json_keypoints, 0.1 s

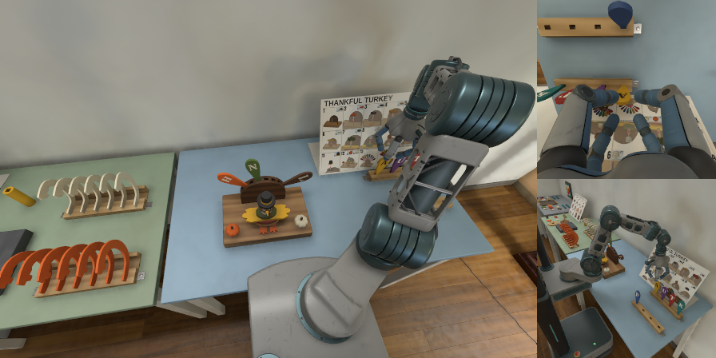R 484 -343 173, 0 -3 -100, 70 72 -2, 41, tips 0 -30 157, 31 0 157, 0 30 157, -31 0 157. Base. Head -7 54. Camera 12 153 741, 58 -8 -81, -13 -99 0
{"arm": {"points": [483.5, -339.1, 292.6, 462.5, -364.9, 173.3, 505.2, -321.1, 172.0], "thumb": [0.0, -30.0, 156.9], "index": [30.6, 0.0, 157.2], "middle": [0.0, 30.2, 156.9], "ring": [-30.8, 0.0, 157.4]}, "base": [0.0, 0.0, 0.000], "head": [-0.131, 0.945]}

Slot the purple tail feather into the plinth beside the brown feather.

{"arm": {"points": [491.7, -370.7, 281.5, 470.6, -412.7, 166.9, 513.3, -369.7, 159.5], "thumb": [0.0, -30.9, 156.9], "index": [30.7, 0.0, 157.2], "middle": [0.0, 30.2, 156.8]}, "base": [0.1, 0.0, 0.000]}
